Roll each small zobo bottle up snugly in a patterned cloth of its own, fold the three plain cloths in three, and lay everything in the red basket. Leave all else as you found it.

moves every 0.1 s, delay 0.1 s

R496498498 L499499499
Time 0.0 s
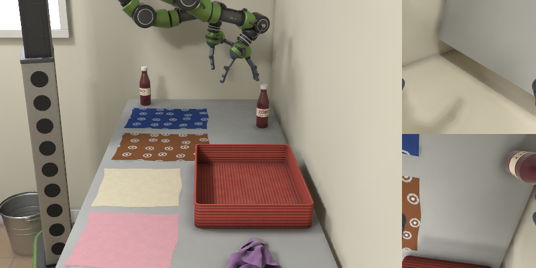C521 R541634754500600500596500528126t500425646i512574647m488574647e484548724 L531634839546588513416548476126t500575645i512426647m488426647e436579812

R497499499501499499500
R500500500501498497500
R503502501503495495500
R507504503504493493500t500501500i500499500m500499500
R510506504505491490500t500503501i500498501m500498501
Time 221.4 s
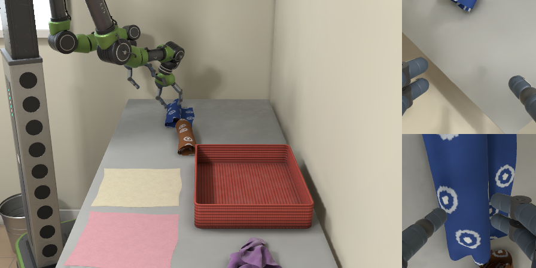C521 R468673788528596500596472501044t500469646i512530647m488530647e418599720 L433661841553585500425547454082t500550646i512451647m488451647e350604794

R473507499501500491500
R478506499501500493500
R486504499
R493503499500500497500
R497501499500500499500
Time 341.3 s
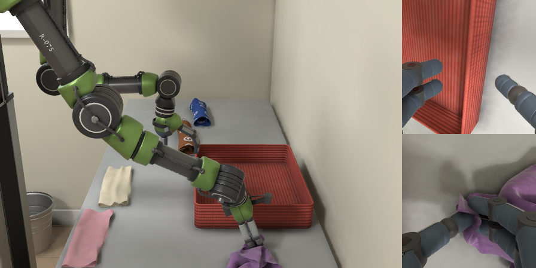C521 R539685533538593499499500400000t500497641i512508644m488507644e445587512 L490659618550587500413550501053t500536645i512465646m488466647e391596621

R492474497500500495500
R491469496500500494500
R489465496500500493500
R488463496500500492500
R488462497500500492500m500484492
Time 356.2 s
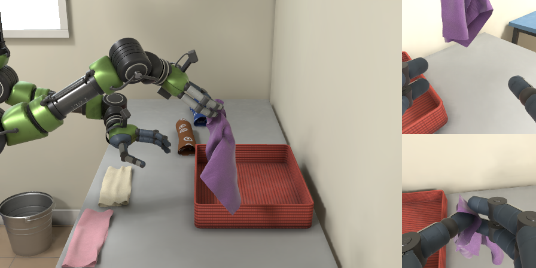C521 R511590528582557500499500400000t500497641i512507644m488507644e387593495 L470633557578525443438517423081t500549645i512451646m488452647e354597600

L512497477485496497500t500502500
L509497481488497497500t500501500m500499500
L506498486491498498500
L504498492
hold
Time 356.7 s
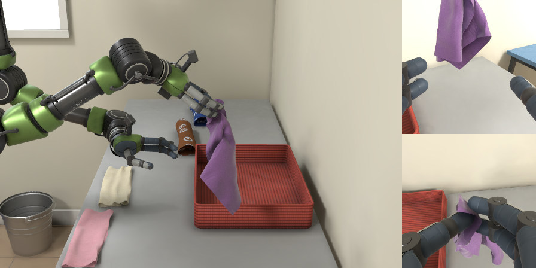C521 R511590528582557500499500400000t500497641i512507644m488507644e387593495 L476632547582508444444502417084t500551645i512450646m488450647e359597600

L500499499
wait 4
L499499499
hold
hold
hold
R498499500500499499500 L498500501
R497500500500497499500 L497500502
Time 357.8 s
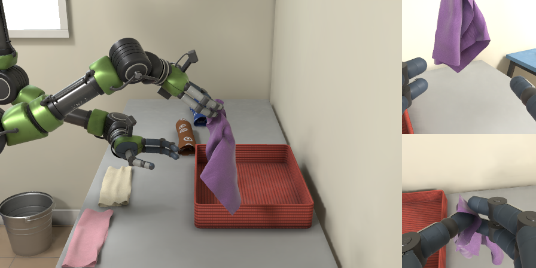C521 R511590528582557500499500400000t500497641i512507644m488507644e387593495 L477631546583506444444500417084t500551645i512450646m488450647e360597600

R496500500500495498500 L495501505501501501500
R495501500500493498500 L494502507501502501500
R493501501500491497500 L493502509502503502500
R492502501500489497500 L492502510502503502500
R491502502499487496500 L492503512502503503500
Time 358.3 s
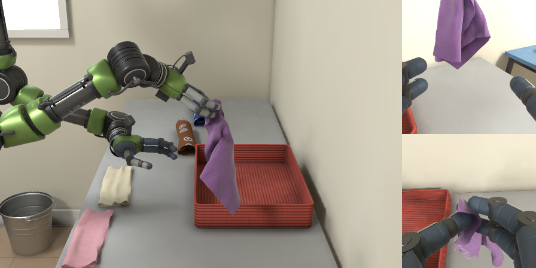C521 R509591528583555507508500400000t500497641i512507644m488507644e386593494 L475632548581508442442500418084t500551645i512450646m488450647e359597600

R491502502499487496500 L491503513502503503500
R490502502499486496500 L491503513502503503500
R490502502499486497500 L491504513503504502500
R489503503499486497500 L491503513503504502500
R489503503499487497500 L491504513503504502500t500499500m500501500
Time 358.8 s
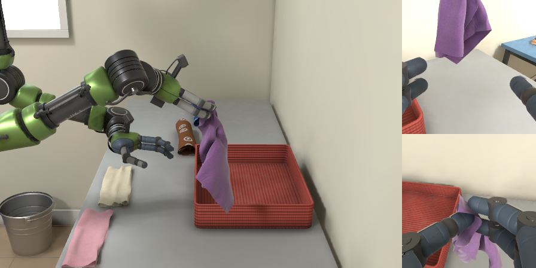C521 R506592529583551521526498403000t500497640i512507644m488507644e384594492 L472634553578513439438501421084t500551645i512450646m488450647e358597600

R489503503499487496500 L491503513502503503500
R489503503499486496500 L490504513502503503500
R488503503498486496500 L490503513502503503500
R488503504498486496500 L491504513502503502500i500501500
R487503504498487496500 L491503513502504502500
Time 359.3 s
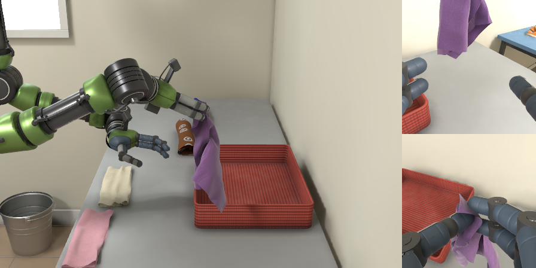C521 R502593531580548536543494410000t500497640i512507644m488507644e383594491 L469636559575518436435501424083t500551645i512450646m488451647e357597600

R487503504498487496500 L491503513503504502500
R486503505498487496500 L491503513503504503500
R486504505498486497500 L491503513503503503500
R486504505498486497500 L491504513502503503500
R487503505497486496500 L491503513502503502500
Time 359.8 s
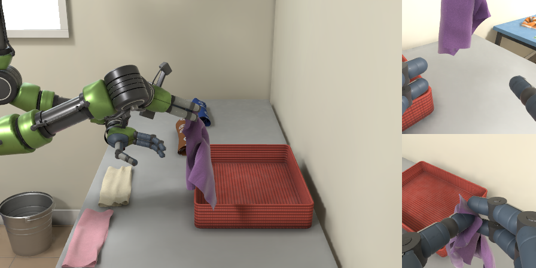C521 R497595533575545549559489420000t500497640i512507644m488507644e383594490 L465637564571523433431501428083t500551645i512451646m488451647e357597600

R486503505497487496500 L491504513502503502500
R486504505497487496500 L491503513503504502500t500499500m500501500
R485504505497487497500 L491503513503504503500
R485504505497487497500 L491503513503504503500
R485503506496487496500 L491504513502503503500
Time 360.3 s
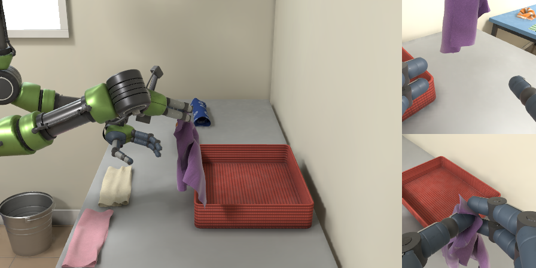C521 R491596535567543560572483432000t500497640i512507644m488507644e383594490 L462639569566527430427501431082t500550645i512451646m488451647e358597600

R485504506496487496500 L491504513502503502500i500501500
R485504506496487496500 L491504513502503502500
R486504506497487497500 L491503512502503502500
R487503505497488497500t500516491 L492503511502503502500
R488503504497490497500 L493502510502503502500
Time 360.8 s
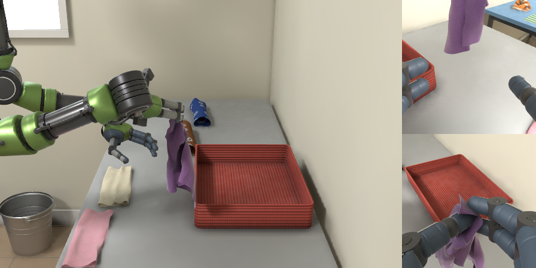C521 R486598538559543568580477445000t500497640i512507644m488507644e384594490 L459641574563531429425500434081t500550645i512451646m488451647e358597600

R490502503497492498500 L495501507502502502500
R493501503498494498500 L496501505
R495500502 L497500503501501501500
R497500501
hold
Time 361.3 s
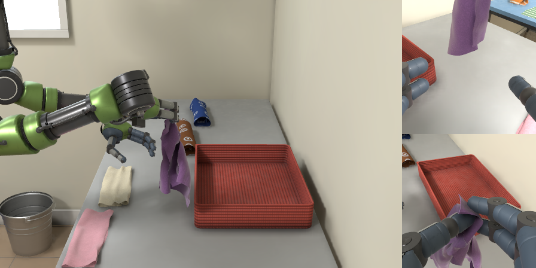C521 R483599539552544573585473455000t500497640i512507644m488507644e385594490 L457642576560534428423500436081t500550645i512451646m488451647e359597600

hold
hold
hold
hold
hold
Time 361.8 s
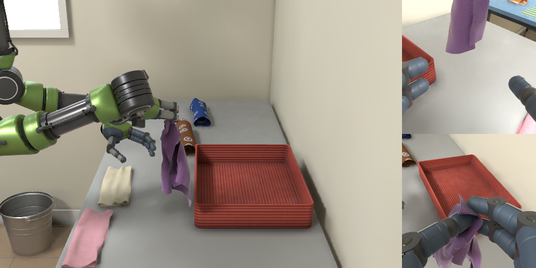C521 R483599539552544573585472456000t500497640i512507644m488507644e385594490 L457642577560534428423500436081t500550645i512451646m488451647e359597600

hold
hold
hold
hold
hold
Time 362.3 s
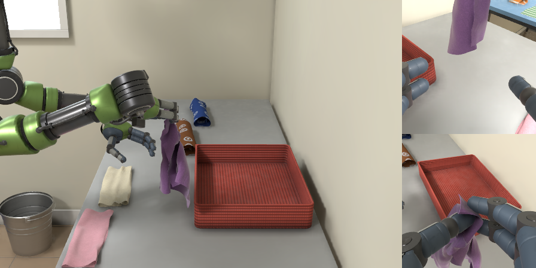C521 R483599539552544573585472456000t500497640i512507644m488507644e385594490 L457642577560534428423500436081t500550645i512451646m488451647e359597600

hold
hold
hold
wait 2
L501500498500501500500t500497500i500502500m500502500
L504500495500503500500t500492500i500506500m500506500
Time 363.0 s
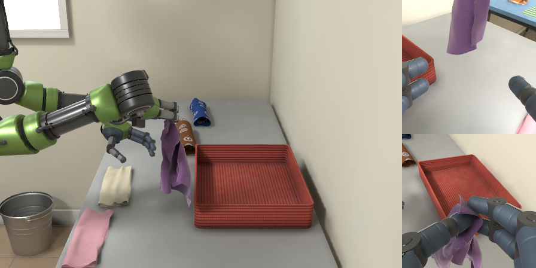C521 R483599539552544573585472456000t500497640i512507644m488507644e385594490 L457642577560534428423500436081t500550645i512452646m488451647e359597600

L508500492500505500500t500498500i500502500m500502500
L511501489500506500500t500489500i500509500m500509500
L513501488500507500500t500498500i500504500m500503500
L513501487500508500500t500493500i500505500m500505500
L513500487500508500500t500485498i500512499m500512499
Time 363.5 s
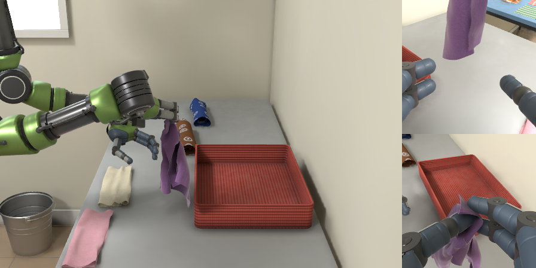C521 R483599539552544573585472456000t500497640i512507644m488507644e385594490 L461642573554534423419500442065t500541645i512459646m488458647e365597602

L513500486500508500500t500496500i500505500m500505500
L514500487500508500500t500497500i500503500m500503500
L514500487500508500500t500502501m500500501
L514501487500508500500t500501500i500501500m500502500
L513501487500507500500t500499500i500503500m500503500
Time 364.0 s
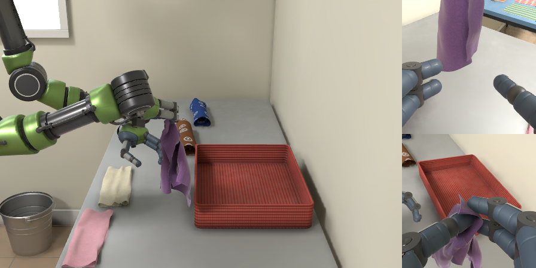C521 R483599539552544573585472456000t500497640i512507644m488507644e385594490 L466643568546534418413500451052t500534645i512465646m488465647e375596604

L511500488500506499500t500496499
L509500490500505500500t500499500m500502500
Lt500496500i500503500m500504500
Lt500501501i500500501m500501500
L500499499
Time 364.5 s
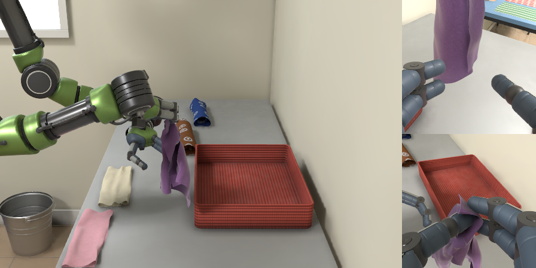C521 R483599539552544573585472456000t500497640i512507644m488507644e385594490 L470643564540534415409500458047t500532645i512468646m488468647e384594605

Li500499500
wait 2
L500500497500501499500i500501500
L500501494500502499500t500499500i500501500
L500502490500503500500t500496499i500503500m500503500
L501503487500503500500t500497500i500503500
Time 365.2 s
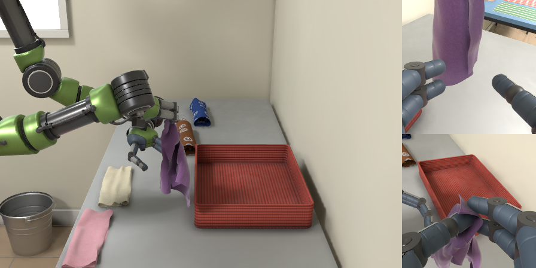C521 R483599539552544573585472456000t500497640i512507644m488507644e385594490 L471643563538534414409500459047t500532646i512469646m488468647e385593604

L501503484500504500500t500494498i500504499m500505499
L501503484500504500500t500499500i500503500m500502500
L501502483500504500500t500496500i500503500m500503500
L501502484501504500500t500500501
L501502483501504500500t500497500i500502500m500503500
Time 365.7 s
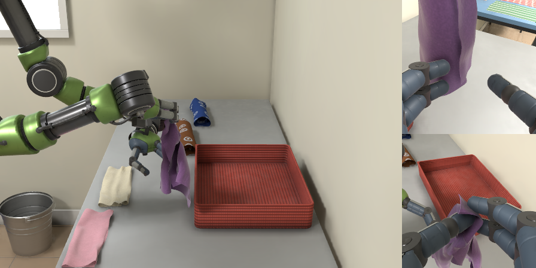C521 R483599539552544573585472456000t500497640i512507644m488507644e385594490 L472645556534534412407500464037t500527645i512473646m488473646e389592603

L501501483500504500500t500501500i500499500m500500501
L501501483500504500500t500500501i500501500m500501500
L500501484500504500500t500500501i500500501
L500501486500504500500t500499500i500501500
L500500489i500501500
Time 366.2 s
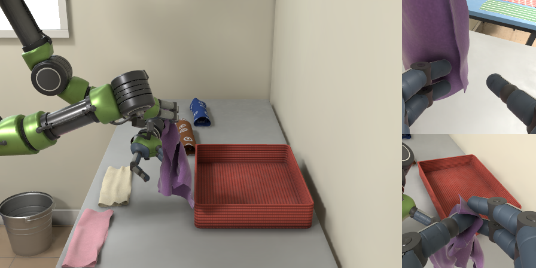C521 R483599539552544573585472456000t500497640i512507644m488507644e385594490 L472645550529534411405500469035t500527646i512474647m488475647e394591602

L500500493500502500500
hold
hold
hold
hold
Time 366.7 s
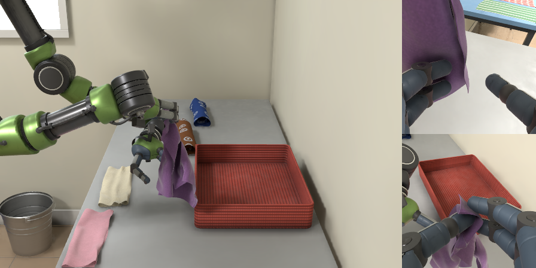C521 R483599539552544573585472456000t500497640i512507644m488507644e385594490 L473646547527534410404500472034t500526645i512474647m488475647e396590601

hold
hold
hold
hold
hold
hold
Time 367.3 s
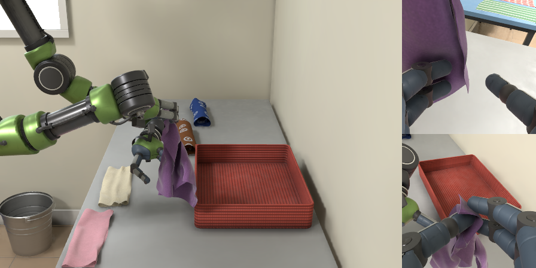C521 R483599539552544573585472456000t500497640i512507644m488507644e385594490 L473646547527534410404500472034t500526645i512474647m488475647e396590601

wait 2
Lt500499500
Lt500497500i500502500m500502500
Lt500493498i500505499m500505499
L498499499t500497500i500502500m500502500
Lt500492498i500506499m500507499
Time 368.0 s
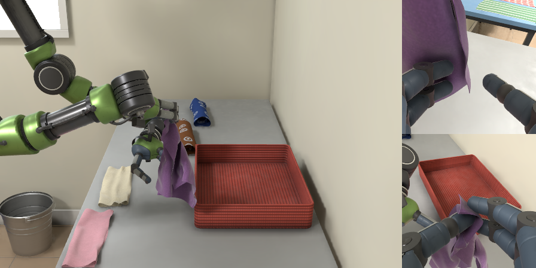C521 R483599539552544573585472456000t500497640i512507644m488507644e385594490 L473646547527534410404500472027t500521645i512477646m488477646e396590601

L498499499500501500500t500500501i500501500m500501500
L498499500t500494498i500505499m500505499
L498499500t500502502i500502501m500501501
Lt500497500i500503500m500503500
L498499500t500501502i500501501m500501501
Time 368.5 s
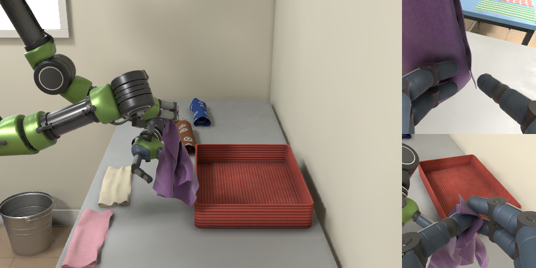C521 R483599539552544573585472456000t500497640i512507644m488507644e385594490 L472646547526534410404500472019t500518645i512481646m488481646e396590601

L498499500500501499500t500496499i500503499m500503499
Lt500491497i500508498m500507498
Lt500498500i500501500m500502500
Lt500496498i500503499m500503499
Lt500505502i500498501m500498501
Lm500498501
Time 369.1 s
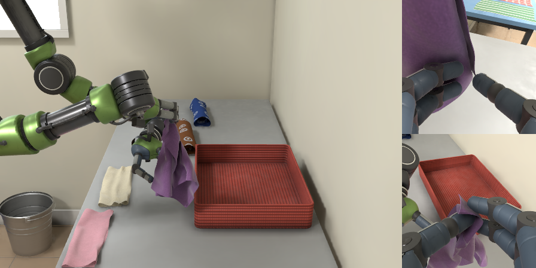C521 R483599539552544573585472456000t500497640i512507644m488507644e385594490 L472646547525534409404500473009t500512644i512486645m488486646e396590601

Lt500505502i500498501
hold
hold
hold
hold
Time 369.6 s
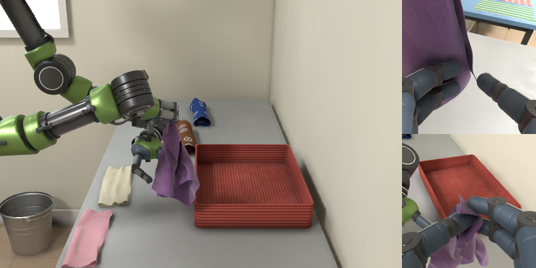C521 R483599539552544573585472456000t500497640i512507644m488507644e385594490 L472646547525534409404500473015t500517646i512484646m488484646e396589601

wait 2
L498500500500499500500t500501500i500499500m500499500
L497500502500497500500t500503500i500497500m500497500
L495500503500495500500
L494500505500493500500t500504500i500496500m500496500
L494501506500492500500
L495500506500491500500t500504500i500496500m500496500
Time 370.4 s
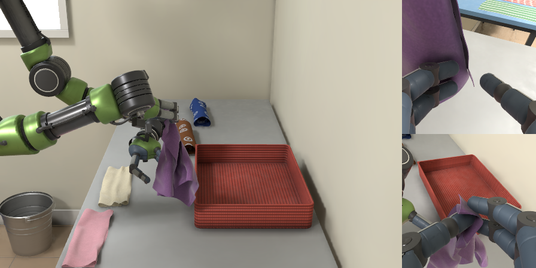C521 R483599539552544573585472456000t500497640i512507644m488507644e385594490 L471646548530534411405500468023t500521646i512481646m488481646e393591601

L495500506500491500500
L495500506500491500500t500504500i500496500m500496500
L496500505500491500500
L497500504500490500500i500497500m500497500
L498500504500490500500t500501500
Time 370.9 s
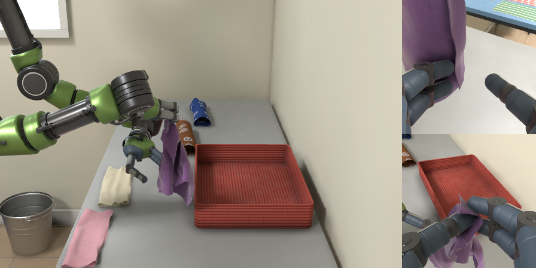C521 R483599539552544573585472456000t500497640i512507644m488507644e385594490 L470646551541535416410500457032t500525646i512476646m488476647e384594601

L498500504500490500500t500502500i500498500m500498500
L498500503499491500500
L498501503499491500500t500502500i500498500m500498500
L499501503500491500500
L499501503500490500500t500502500i500498500m500498500
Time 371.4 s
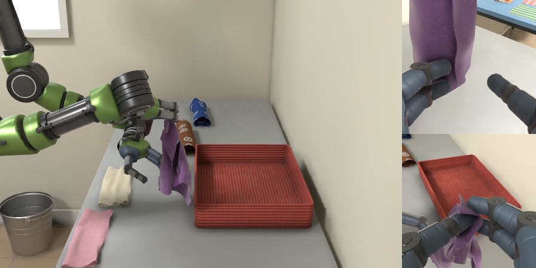C521 R483599539552544573585472456000t500497640i512507644m488507644e385594490 L470647552551534421416500445037t500528646i512474646m488474647e376596601

L499500502500490500500i500498500m500498500
L500500501500490499500t500502500i500498500m500498500
L500500501500491499500i500498500m500498500
L501500501500491499500t500502500
L500501501500493500500
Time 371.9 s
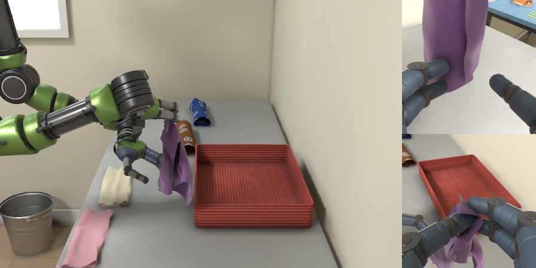C521 R483599539552544573585472456000t500497640i512507644m488507644e385594490 L470647553561534428424500435042t500530646i512471646m488471647e369596601

L500501500500494500500
hold
hold
hold
hold
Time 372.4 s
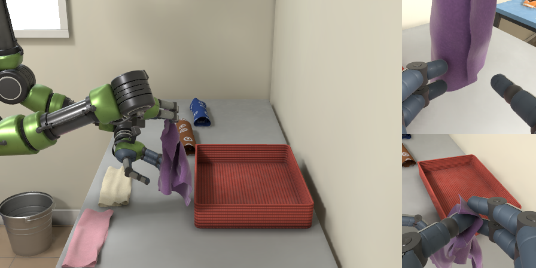C521 R483599539552544573585472456000t500497640i512507644m488507644e385594490 L471647553566534433429500430044t500531646i512470646m488470647e366597600

L499499499t500498500i500501500m500501500
L500499499t500497500i500503500m500503500
L501499498t500494498i500504499m500504499
L502500497t500496500i500503500m500503500
L502500496t500495499i500503500m500504500
L502500496t500489497i500508498m500508498
L502500496t500499500i500501500m500501500
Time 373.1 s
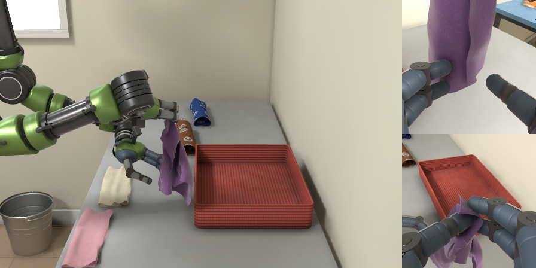C521 R483599539552544573585472456000t500497640i512507644m488507644e385594490 L472648552566534433429500430034t500526645i512474646m488474646e367597600

L501500496t500493499i500506499m500506499
L501500496t500501502i500500501m500501501
L501500496t500498500i500502500m500502500
L502500497t500490497i500509498m500509498
L502500497t500498501i500503501m500503501
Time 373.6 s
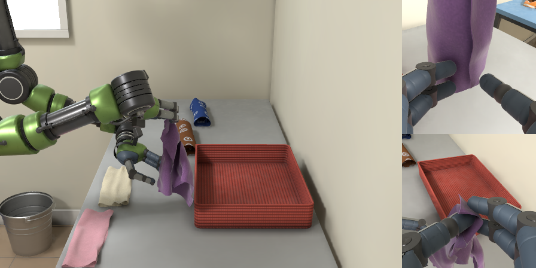C521 R483599539552544573585472456000t500497640i512507644m488507644e385594490 L473648551566534433429500430023t500520645i512479646m488480646e368597600

L502500497i500502501m500502501
Lt500500501i500500501m500501501
L500499498t500502501i500500501m500500501
hold
Lm500499500
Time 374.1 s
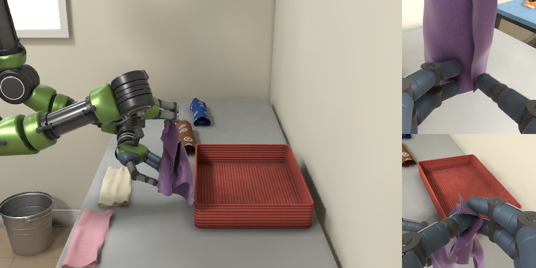C521 R483599539552544573585472456000t500497640i512507644m488507644e385594490 L473648550566534433429500430015t500516645i512483646m488484646e369597600

hold
hold
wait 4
L500499501t500498499i500502499m500501499
L501499501t500492497i500507498m500506498
L502499501t500495500i500506500m500504500
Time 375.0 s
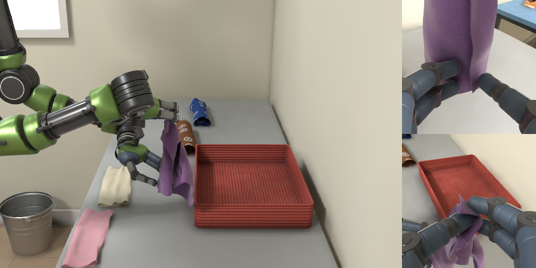C521 R483599539552544573585472456000t500497640i512507644m488507644e385594490 L474648550566534433429500430018t500518646i512483647m488483647e369597600

L503499500
Lt500498501i500503500m500502501
L502499500t500496501i500505500m500504501
L501498501t500495500i500505500m500504500
L501498501t500495500i500505500m500505500
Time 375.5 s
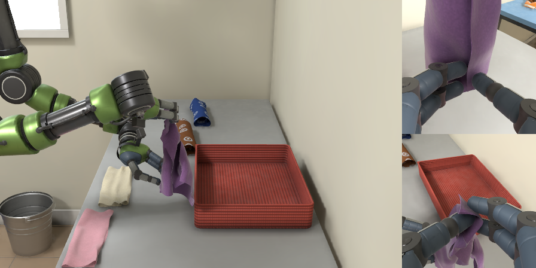C521 R483599539552544573585472456000t500497640i512507644m488507644e385594490 L475648550566534433429500430005t500511645i512490646m488488647e370596600

Lt500495500i500505500m500506500
Lt500495500i500505500
Lt500495500i500505500m500505500
Li500506499m500506499
Lt500487494i500511495m500510496
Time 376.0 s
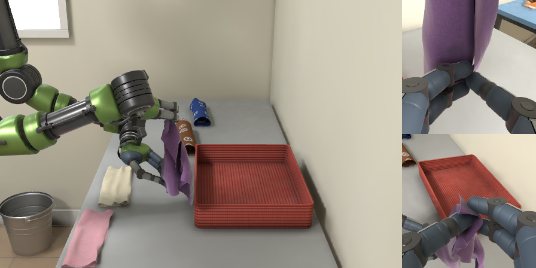C521 R483599539552544573585472456000t500497640i512507644m488507644e385594490 L475648550566534433429500430000t500506646i512494648m488494647e371596600

Lt500477486i500519490m500518491
Lt500470480i500525486m500523487
hold
Lt500474483
Li500523487
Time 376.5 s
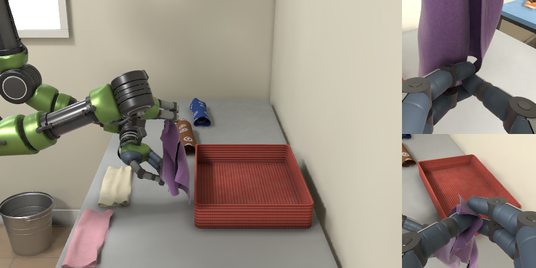C521 R483599539552544573585472456000t500497640i512507644m488507644e385594490 L475648550566534433429500430000t500501644i512497647m488499646e371596600

hold
hold
hold
hold
hold
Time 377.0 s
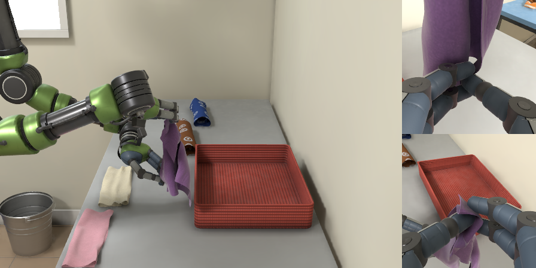C521 R483599539552544573585472456000t500497640i512507644m488507644e385594490 L475648550566534433429500430000t500501644i512497647m488500646e371596600

hold
hold
hold
hold
hold
